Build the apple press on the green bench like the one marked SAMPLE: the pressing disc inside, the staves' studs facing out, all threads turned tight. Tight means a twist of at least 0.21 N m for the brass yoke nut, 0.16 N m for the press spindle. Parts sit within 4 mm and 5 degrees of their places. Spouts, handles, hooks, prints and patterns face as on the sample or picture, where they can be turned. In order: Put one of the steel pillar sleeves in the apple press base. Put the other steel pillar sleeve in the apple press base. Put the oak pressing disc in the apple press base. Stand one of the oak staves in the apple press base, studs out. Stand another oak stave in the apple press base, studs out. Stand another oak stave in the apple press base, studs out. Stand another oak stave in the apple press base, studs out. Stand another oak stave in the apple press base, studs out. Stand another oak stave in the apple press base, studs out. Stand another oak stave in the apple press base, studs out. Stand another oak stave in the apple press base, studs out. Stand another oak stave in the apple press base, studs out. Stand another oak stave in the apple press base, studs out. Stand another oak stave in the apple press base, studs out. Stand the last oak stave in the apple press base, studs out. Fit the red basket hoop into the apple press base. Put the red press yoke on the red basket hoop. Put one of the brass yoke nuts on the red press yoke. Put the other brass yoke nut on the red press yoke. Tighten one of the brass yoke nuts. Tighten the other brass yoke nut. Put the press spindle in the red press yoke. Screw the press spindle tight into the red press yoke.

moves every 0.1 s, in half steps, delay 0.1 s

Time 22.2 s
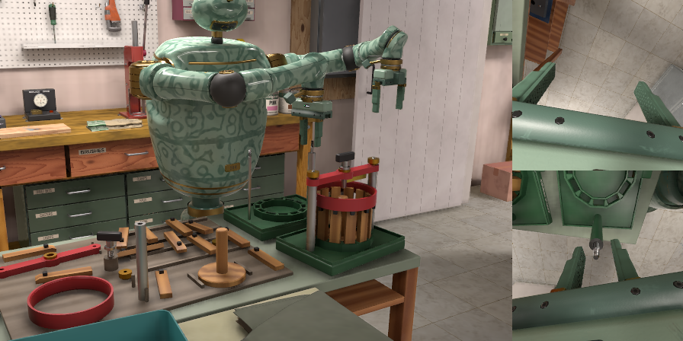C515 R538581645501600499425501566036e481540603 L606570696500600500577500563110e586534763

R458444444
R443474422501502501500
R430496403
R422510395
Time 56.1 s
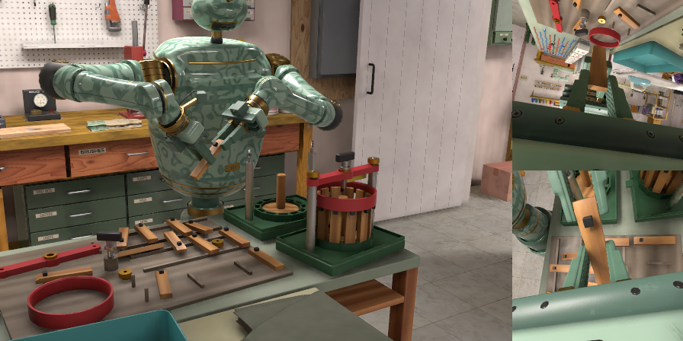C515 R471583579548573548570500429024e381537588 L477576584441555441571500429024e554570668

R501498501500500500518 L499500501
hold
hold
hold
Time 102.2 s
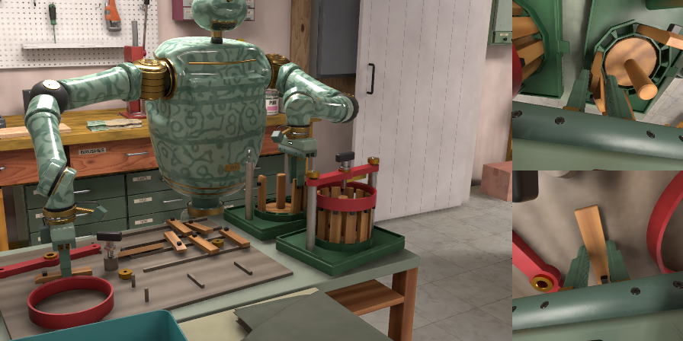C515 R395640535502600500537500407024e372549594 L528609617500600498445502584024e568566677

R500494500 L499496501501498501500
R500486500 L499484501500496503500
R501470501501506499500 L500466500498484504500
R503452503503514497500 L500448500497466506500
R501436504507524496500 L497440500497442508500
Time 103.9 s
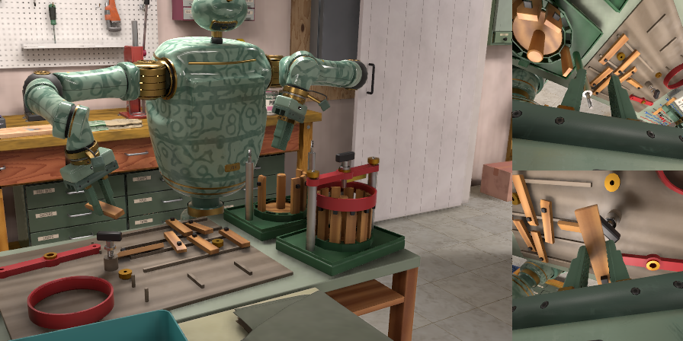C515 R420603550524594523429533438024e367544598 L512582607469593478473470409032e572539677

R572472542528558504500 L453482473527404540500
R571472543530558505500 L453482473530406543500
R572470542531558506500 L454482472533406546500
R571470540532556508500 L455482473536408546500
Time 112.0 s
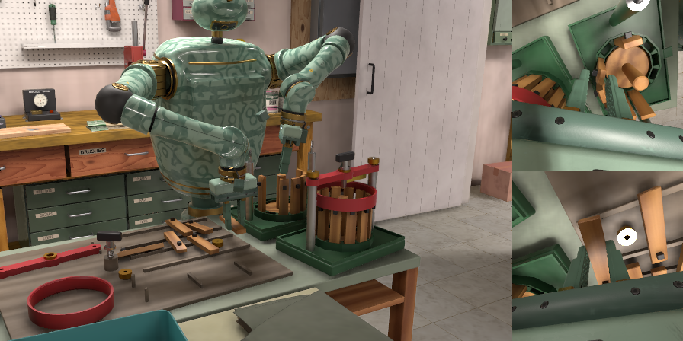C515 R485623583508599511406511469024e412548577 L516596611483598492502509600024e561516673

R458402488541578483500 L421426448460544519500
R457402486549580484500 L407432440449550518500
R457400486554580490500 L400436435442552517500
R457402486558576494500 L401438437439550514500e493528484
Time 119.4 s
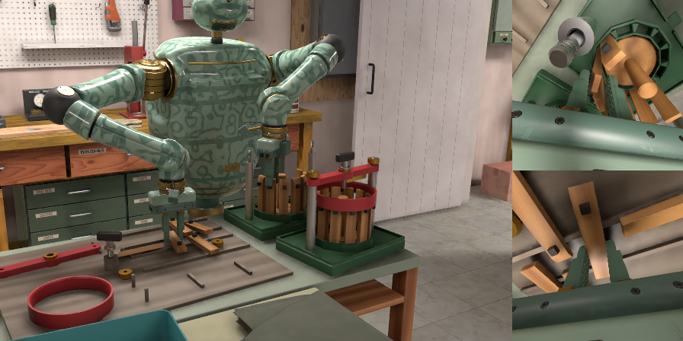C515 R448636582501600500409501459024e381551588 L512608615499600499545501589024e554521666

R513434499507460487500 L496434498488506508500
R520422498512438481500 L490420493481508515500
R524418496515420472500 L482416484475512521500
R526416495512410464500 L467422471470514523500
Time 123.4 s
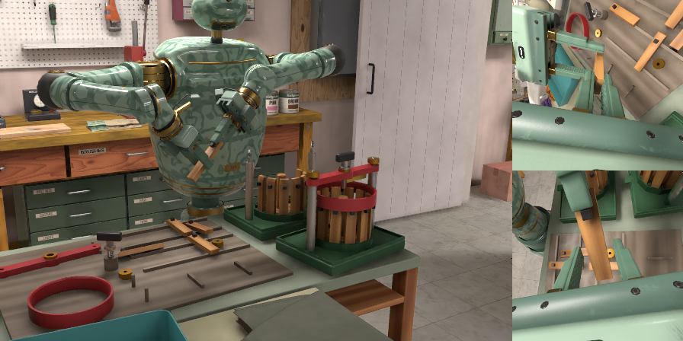C515 R468585577549573548569500428042e379543588 L475575583450567445548574546011e553529664

R489484494497498500500 L503498533503508486500
R484486498489490500500 L505498561508516473500
R483494508479482498492 L508498586511522462500
R486514529468468498500 L511496611514528454500
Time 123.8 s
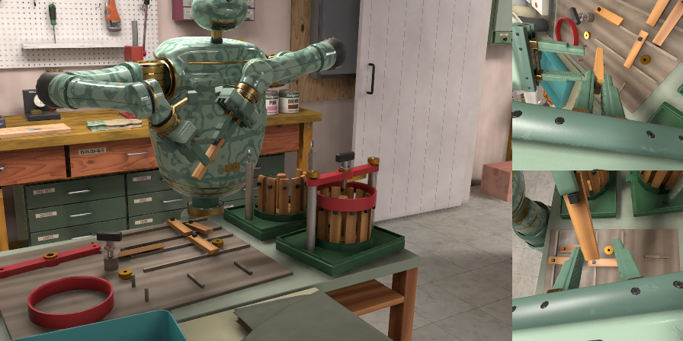C515 R466583577547576545574494433037e378542589 L476575594458577452565563544011e554521666

R490534548456454497500 L515496626518536450500
R496558559449444501500 L519500631523540448500
R498572559448438503500 L527508621525542451500
R499582554450432506500 L540524597528542454500
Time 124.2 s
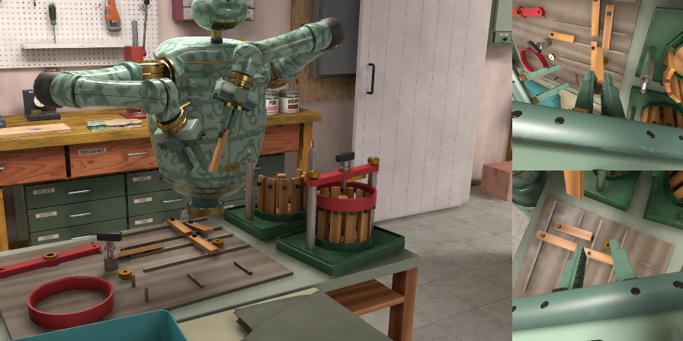C515 R464594588532589531593477470034e377543590 L480575620479594473591529529011e552508671

R499586548454432510500 L553542568528540460500
R497590544459430514500 L565566540525532468500
R498590541463430516500e557510468 L572584520519524476500
R498580535467436518500e565506466 L565586507512516486500
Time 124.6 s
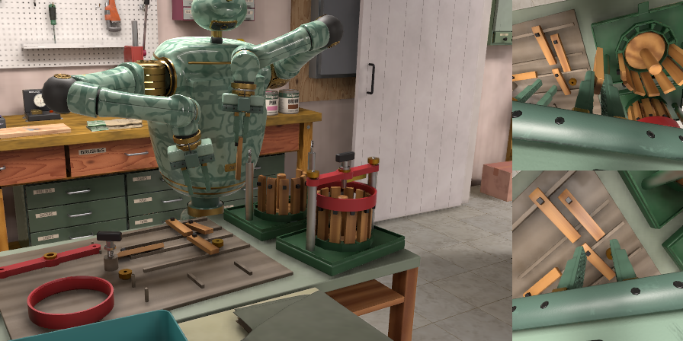C515 R464613597512598513595485526034e386546585 L493588629497600492600503509011e553511670

R498566530474444516500 L552578503504508493500
R498550524481458512500 L537560504503502497500
R498532516488474508500 L523538503
R498514507494488506500 L510516502
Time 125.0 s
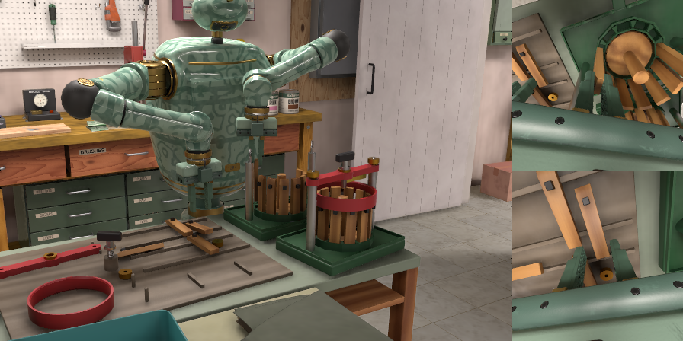C515 R464624602501600500584499555034e397548580 L501601630500600495600500506011e557520669

L501504501
hold
hold
R500498500
R501498499
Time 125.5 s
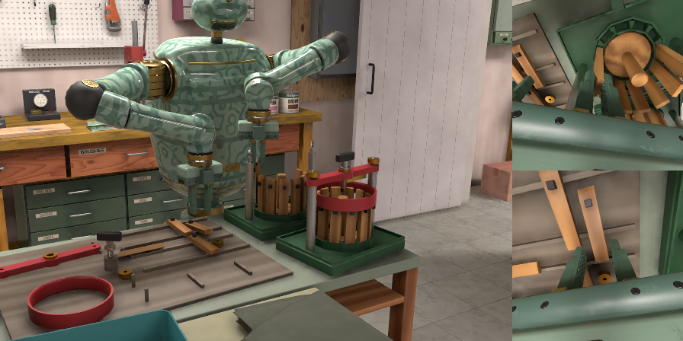C515 R464625602500600500583500557034e399548580 L502602630500600495600500506011e558520669

R503502494 L500500500
R506508489503500500500 L501502501497500500500
R512516481506500503500 L500506503
R515522475507502504500 L500506503499500501500
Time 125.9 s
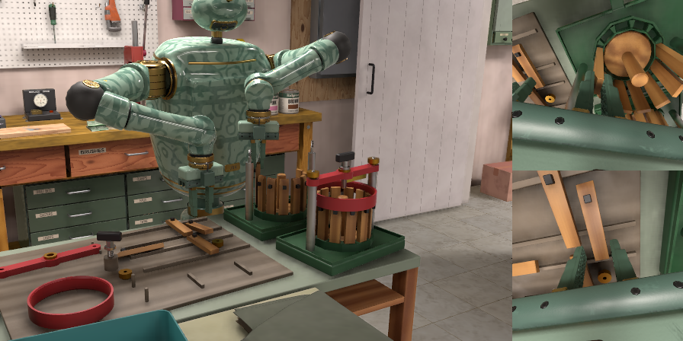C515 R466627599498600502583500556034e400548579 L502602630500600494600500506011e558520669

R515530475506502503500 L501508501
R512534481504500502500 L500510500
R505532490 L499514501
R500526497 L499518501
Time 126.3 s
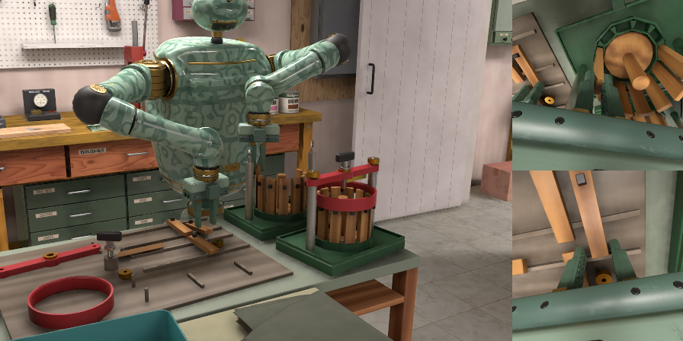C515 R467633595497600505583499556034e403551579 L502605630500600494600501506011e558522669

R499518501500500500500 L500520500
R500510500500500500466 L500520500
R500504500 L500516500
L499510501
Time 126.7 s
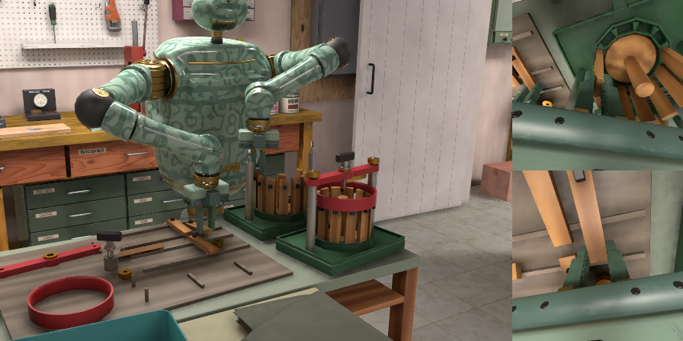C515 R467636595497600506583499556024e404552579 L502609630500600494600501506011e558525668

hold
hold
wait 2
L500502500499500501513
hold
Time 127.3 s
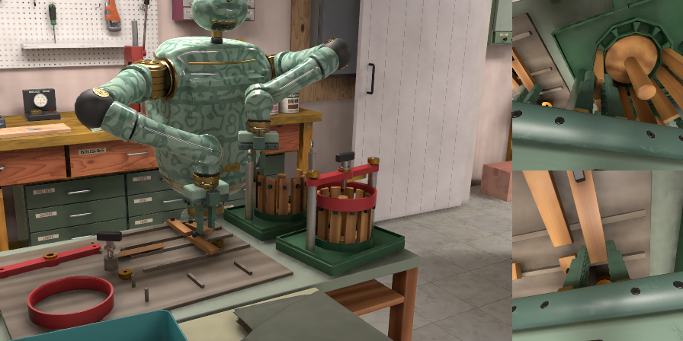C515 R467636595497600506583499556024e404552579 L502609630500600494600501506012e558525668

L501500501500500500500
hold
R500494500500502500500 L500492500
R500482500501504499500 L499478501499498501500
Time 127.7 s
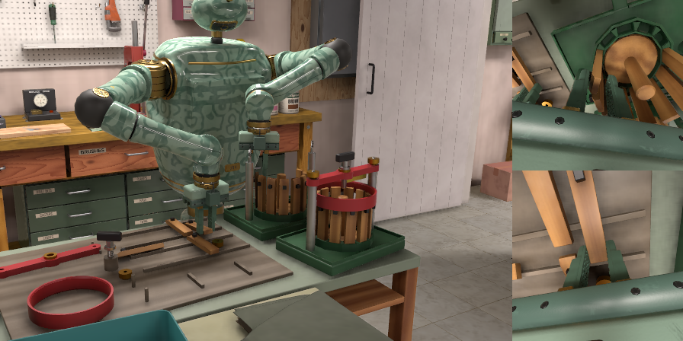C515 R467635595497600506583499555024e404552579 L502608630499600494600501506024e558525668

R500462494506512494500 L497450500496492507500
R498442486512528489500 L496418498490486512500
R496428476520546484500 L492394491485476522500
R495420469533564480500 L485382478481468532500
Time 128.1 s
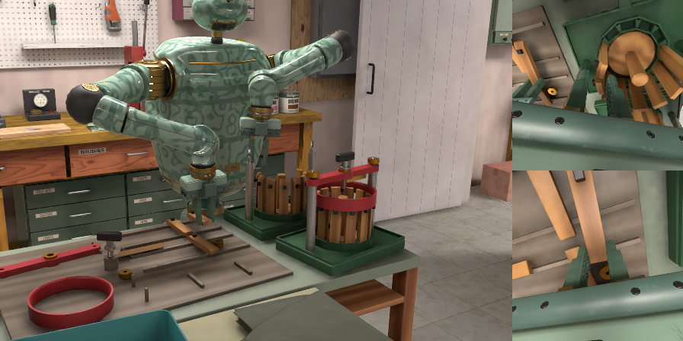C515 R467623592509598516593486533024e395549581 L500591629489598485597514518024e563516675

R495416460544576477500 L476390457478462540500
R494416453553582480500 L462412428479460545500
R493416452561580486500 L449436400480462549508
R493416452568576490500 L437460378483464552500
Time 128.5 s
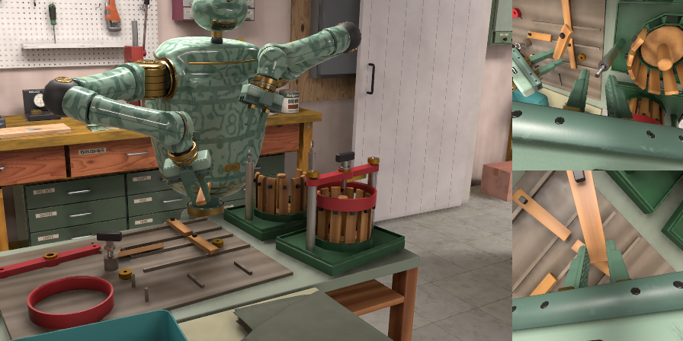C515 R466607584533587537594474478024e381547588 L494575616469589467583543536026e566515679

R496418455568570493500 L437472372485466551500
R497428459564558497500 L442478384489470546500
R495442469552542500500 L454482408491476537500
R496460479540526501500 L469488438492484527500
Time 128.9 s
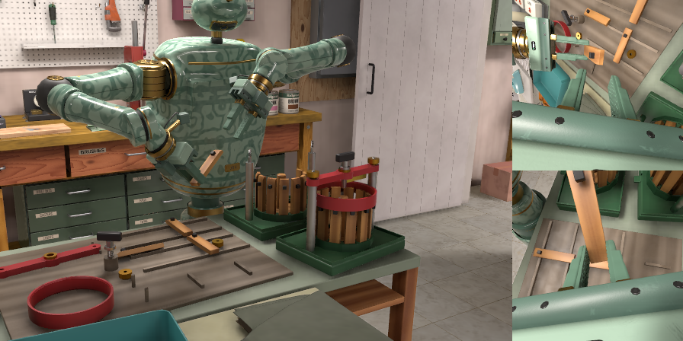C515 R465591574555563554573495432024e378546589 L481569590450571451554570547032e560525669

R499478490523514501500 L484494466495492515500
R500490497 L492498486
hold
L499500501499500501500
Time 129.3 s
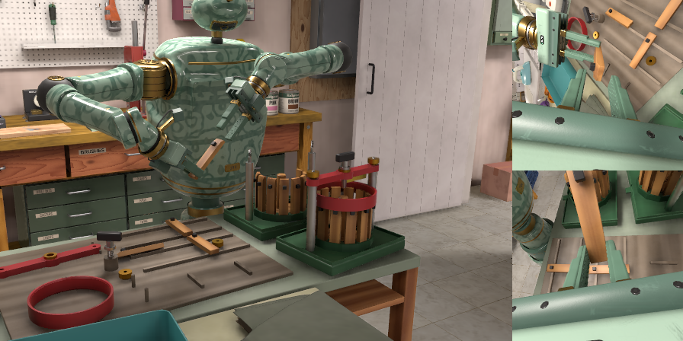C515 R464589573558560556570500428024e378547589 L480569587448568449549573548032e559527668

hold
hold
hold
L499504499500500500491
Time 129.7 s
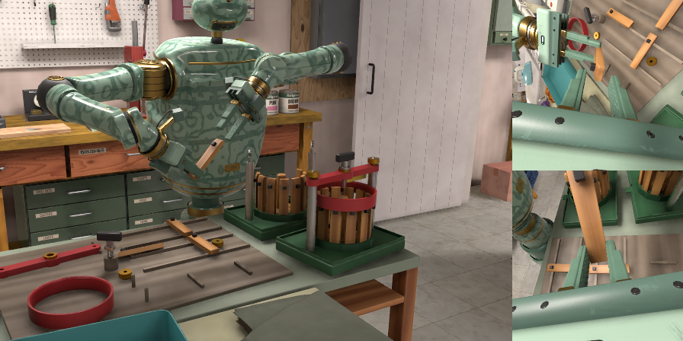C515 R464589573557560556570500429024e378547589 L480569587447568449549573547032e559528668

L494508494
L489516491499500501500
L485520487
L483522488499500501500
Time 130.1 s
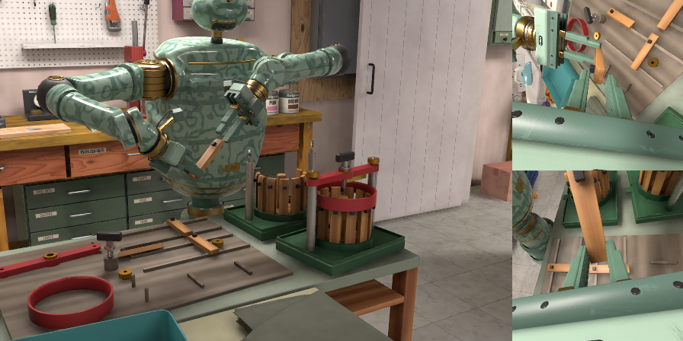C515 R464589573557560556570500429024e378547589 L478572585447567448548574547023e557530666

L483520488
L487514493
L493508496499498501477
hold
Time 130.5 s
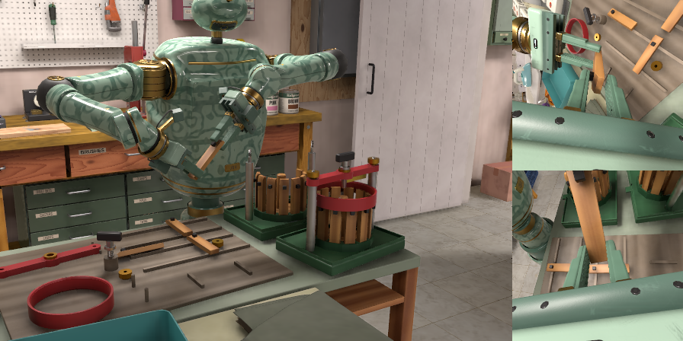C515 R464590573557560556570500428024e378547589 L475575583447567448548575546021e555532664

hold
hold
R503496503501500499518
hold
hold
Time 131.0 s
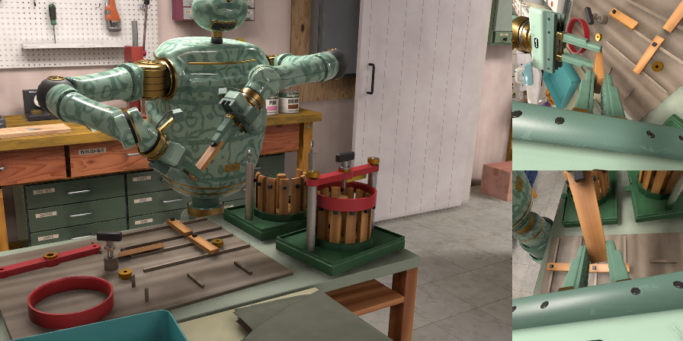C515 R464589573557560556570500428042e378547589 L475575583447566447547575547011e555532664

hold
R499498501 L500498503500502497500
R493494496 L502500514500506492500
R486488491497498500500 L509504530499512482500
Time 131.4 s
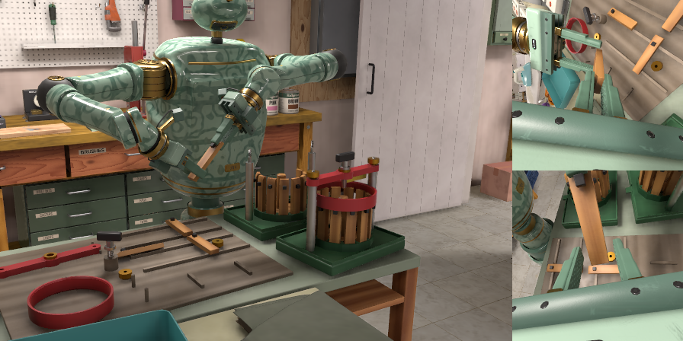C515 R464589573557560556570500429042e378547589 L476576585448569449552573545011e555532664

R479488498490492501500 L518508557499524467500
R474494511480482502497 L526512586500538453500e514452520
R472508532469470502500 L532516610503552442500e515446524
R473524553460458505500e488496508 L539518623507562438500e509446524
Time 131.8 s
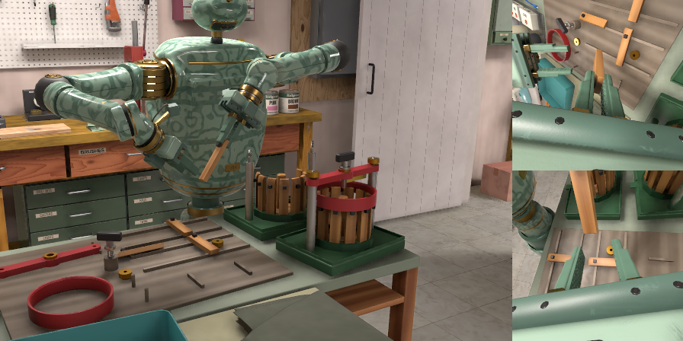C515 R459588575550568554578491438039e376545591 L480578600459582460579554529011e558523668

R477544566456446506500e488494508 L540518630513568438500
R480556572455436507500 L542518631516572441500
R480568566462434509500 L542520626521572447500
R481578559464430512500 L545524617524570453500
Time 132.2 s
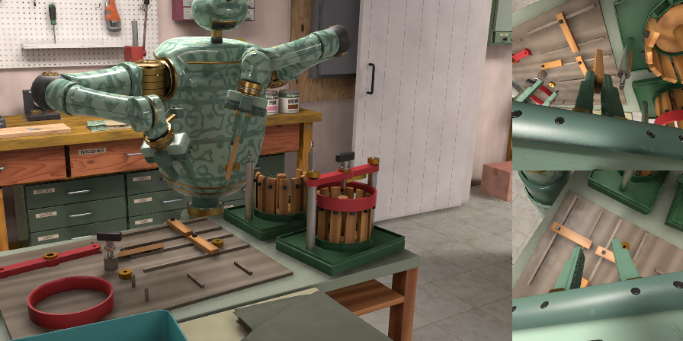C515 R454602590521587545598483487039e375545592 L490583629486598486598511481011e559514672

R483582552471428513500 L547538590524558464500
R483580549476428515500 L548554562519542476500
R485574545483434517500e555512467 L547568530515526486500
R488562536488444514500e557510470 L541568502507512493500
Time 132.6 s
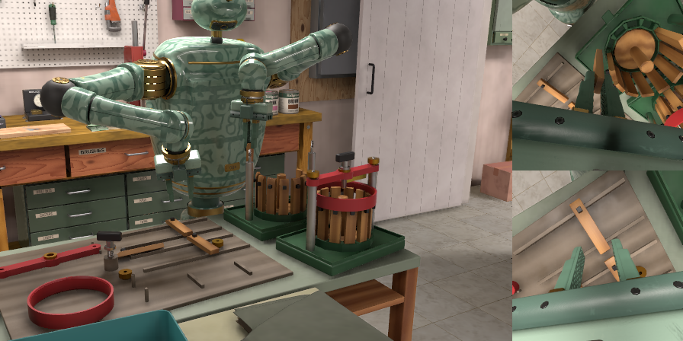C515 R451619600492594533593495537039e384548586 L500595640500600500590500456011e560517672

R491544525493458510500 L530554494
R492526518496474507500 L517534495
R495512510498488504500 L509516497
R498504504
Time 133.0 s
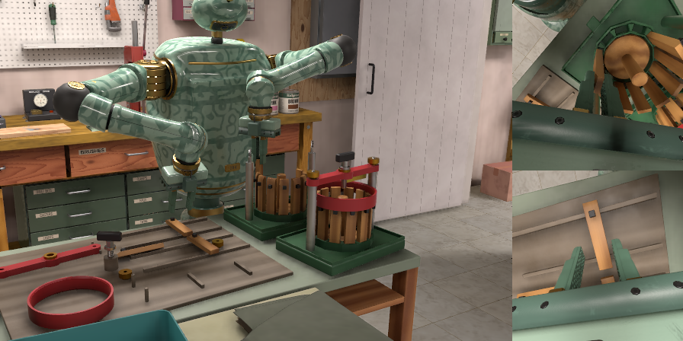C515 R450624603482594528585500553039e391549583 L503601638501600500590500455011e563523672

L500500500
hold
hold
R499506501 L500500500
R500514500 L500502500499500501500
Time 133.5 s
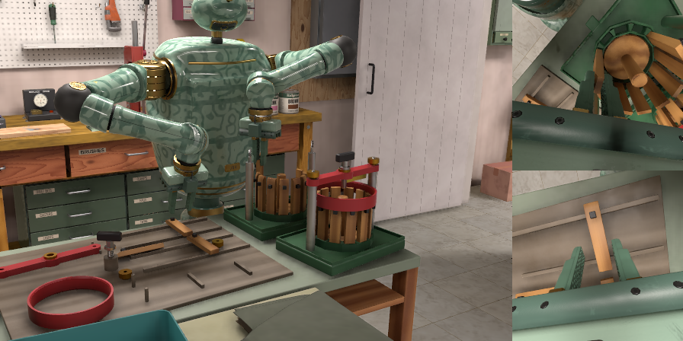C515 R450624603482594529585500552039e391550583 L503601638500600500590500456011e563523672

R499526501499500499500 L500506500
R500534503497498497500 L501508499
R497538506 L500510500
R496536507 L500510500
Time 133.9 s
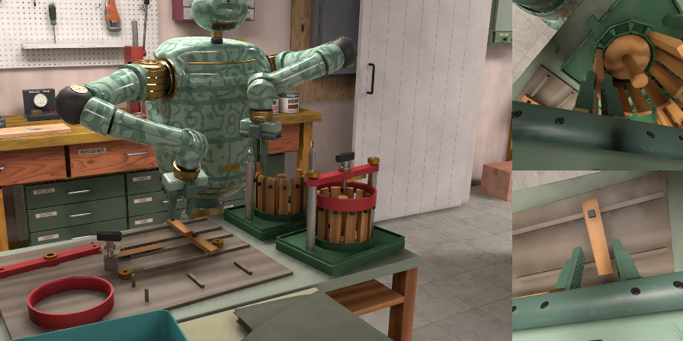C515 R450630603483595527585500553039e392552582 L503603638500600500590500456011e563524672

R494532508 L500514500
R496524507 L500518500499502501500
R498514504 L499520501
R497506503500500500461 L499520501
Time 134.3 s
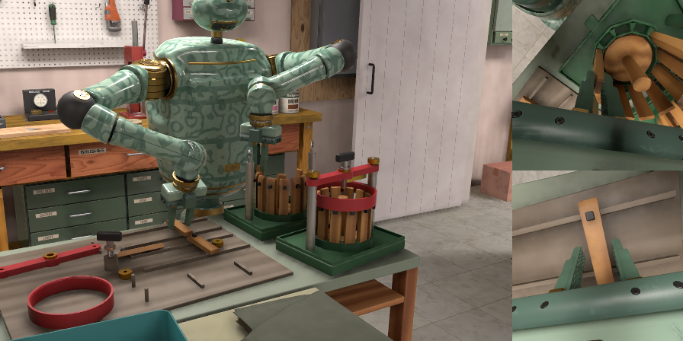C515 R449636605483595527585500553039e392555583 L503606638499600499589500455011e563527671

R499502501 L500516500
L500510500
hold
hold
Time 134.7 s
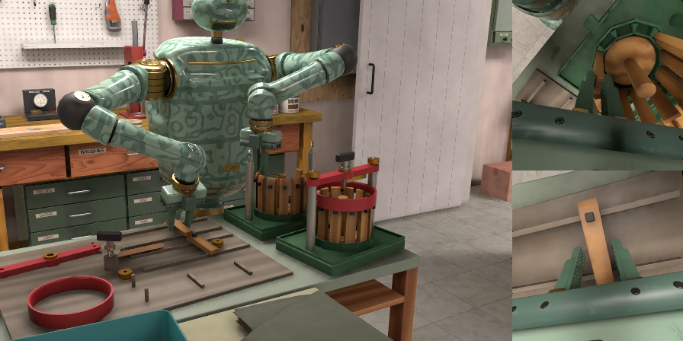C515 R449637605483595527585500553031e392555583 L503609638499600499589500455011e563529671

hold
hold
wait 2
L499502501500500500513
hold
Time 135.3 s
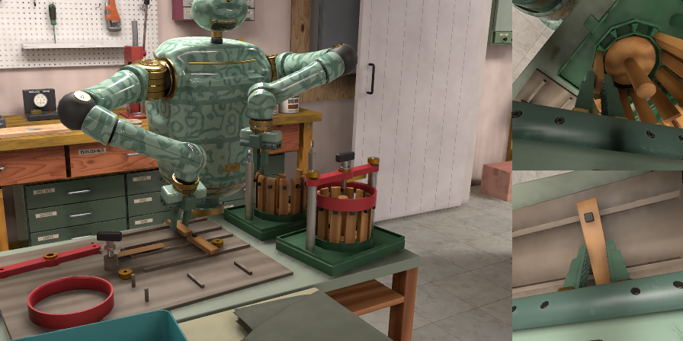C515 R449637605483595527585500553024e392555583 L503609638499600499589500455024e563529671

hold
L500500500
R500492500 L500492500500498500500
R500482500499502499500 L500480500499496501500
R504464496500510497500 L500454500496490504500
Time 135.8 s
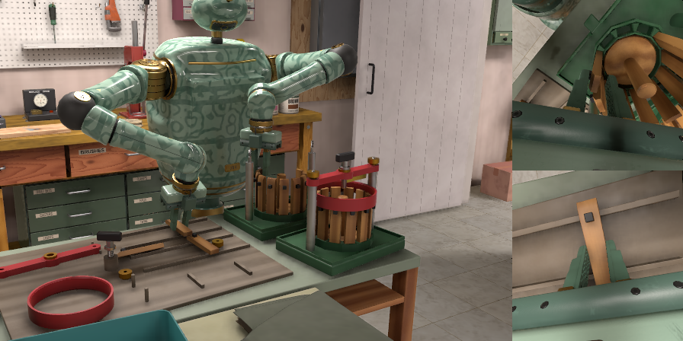C515 R449635604484595527585499553024e392554583 L503608638499600499590501456024e563528671

R509444492504522493500 L499426499491480508500
R516424485510538488500 L494402494487468518500
R523414478515552483500 L490388487484454526500
R530410471522564482500 L482394470482446533500
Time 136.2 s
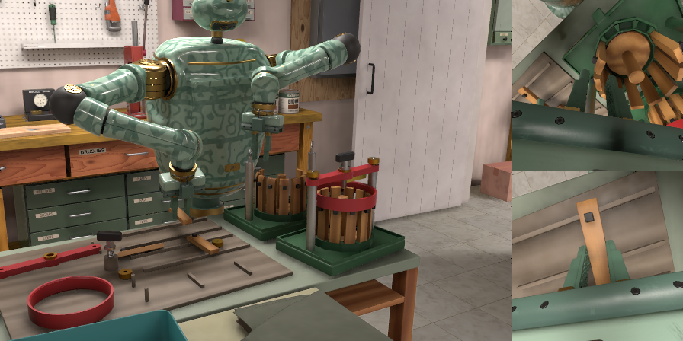C515 R452621601499594535595490530024e383549587 L502589636488599489597509477024e568517680

R532408467530570482500 L472412444483442538500
R534408463537572484500 L458436415486440543508
R535410458541570486500 L449458391489442546500
R538412453548566487500 L444474377492444549500
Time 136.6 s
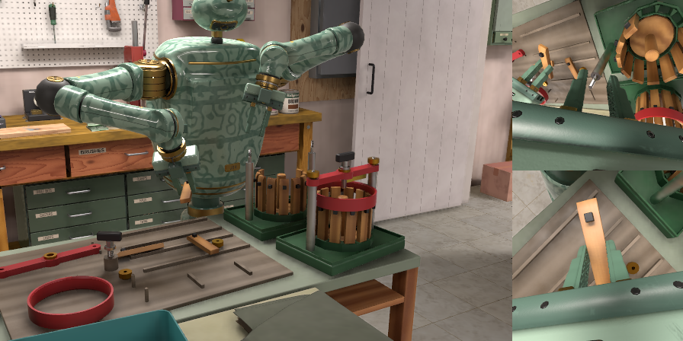C515 R458604595526584548596479484024e375546592 L496575624471592472594533511032e568515681

R541418447553562489500 L443480373494446552500
R541428444554556493500 L445482378496450551500
R537440446552546494500 L451482390497458549500
R529454456543534495500 L460486414499468540500
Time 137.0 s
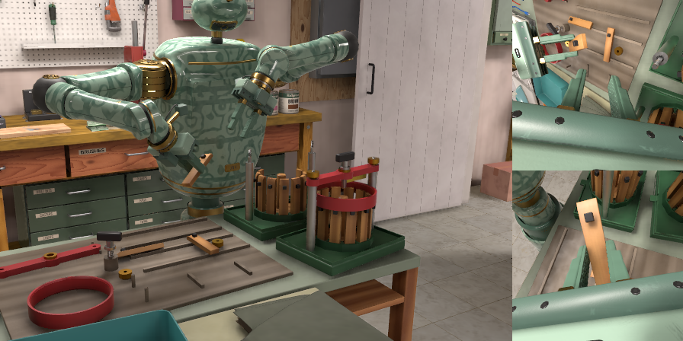C515 R466587583555558559577491437024e376547591 L483570596452575454563565542032e562523671

R522468468530524497500 L473492443499478528500
R513480485518514499500 L485494467498488516500
R504492496
hold
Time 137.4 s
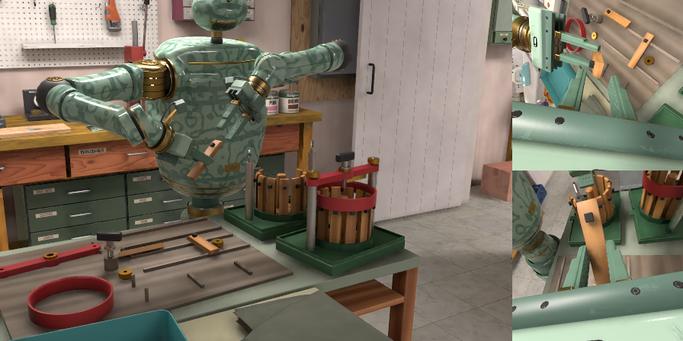C515 R469582579563548561569500428024e378547589 L480569587448568449549573548032e558526668

R500500500
hold
L497502500499500501491
L494506497
